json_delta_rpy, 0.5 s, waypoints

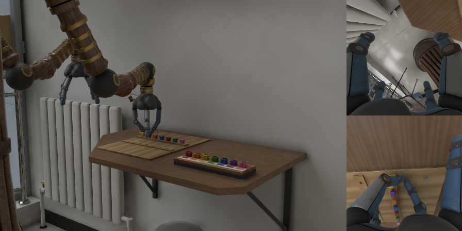R 683 -243 33, 0 0 -100, 53 -85 0, 5, tips 0 -12 179, 141 0 162, 0 12 179, -140 0 162. L 592 84 175, 0 0 -100, 0 -100 0, 195, tips 0 110 179, 110 0 179, 0 -110 179, -110 0 179. Camera -939 -1260 432, 87 47 -17, 48 -88 0

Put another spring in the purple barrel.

{"right": {"position": {"x": -42.5, "y": -68.4, "z": 50.0}, "grip": 0.00, "thumb": {"thumb_x": 0.0, "thumb_y": 1.1, "thumb_z": -0.8}, "index": {"index_x": -4.4, "index_y": 0.0, "index_z": 3.5}, "middle": {"middle_x": 0.0, "middle_y": -3.7, "middle_z": -1.8}, "ring": {"ring_x": 3.1, "ring_y": 0.0, "ring_z": 2.6}}, "left": {"position": {"x": -0.1, "y": 0.4, "z": 0.1}}}
